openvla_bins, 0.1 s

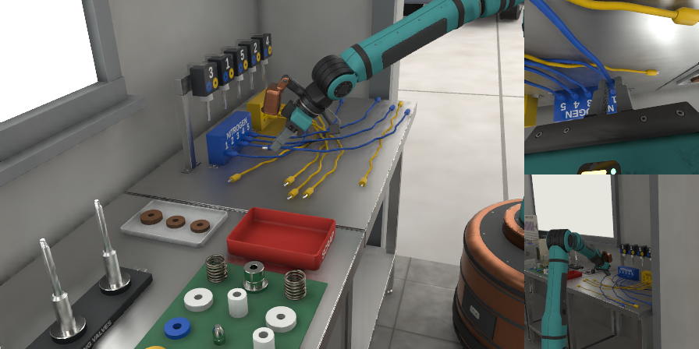R 36 -75 1274, -59 68 43, -15 44 -89, 13. Camera 1349, -6 -90 -44

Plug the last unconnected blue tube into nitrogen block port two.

119 128 137 127 138 132 0
